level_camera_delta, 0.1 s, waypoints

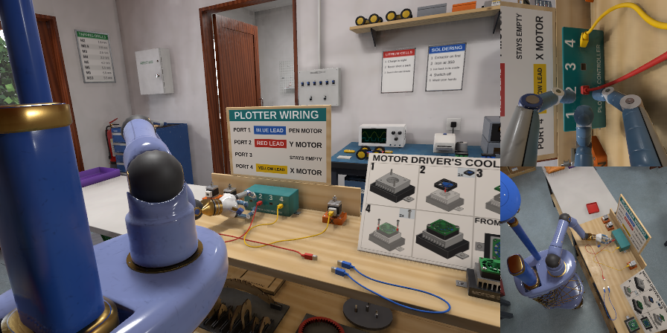R -16 433 1164, 81 16 56, -37 88 29, 28, tips 0 -22 140, 20 12 146, 18 -10 95. Base. Camera 485, -1 24 97, 100 6 0

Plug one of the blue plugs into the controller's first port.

R489495505504523514499t500500500i500500500m500500500 B500500500
